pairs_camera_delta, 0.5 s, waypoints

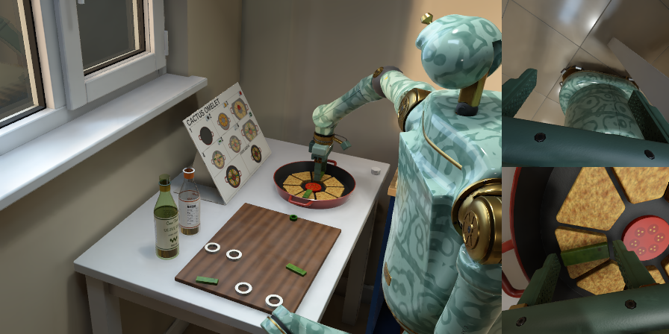R 241 21 1865, -4 88 46, -38 42 -82, 64. L 55 495 1118, -4 89 46, 4 -46 89, 110. Base. Camera 1662, 4 -89 -46

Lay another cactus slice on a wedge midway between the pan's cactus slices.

R: position x=+0 y=-15 z=-10 rotation rx=+0.1 ry=+0.0 rz=+0.1 | L: position x=+0 y=+0 z=+0 | base forward=+0 left=+0 turn_left=+0.0
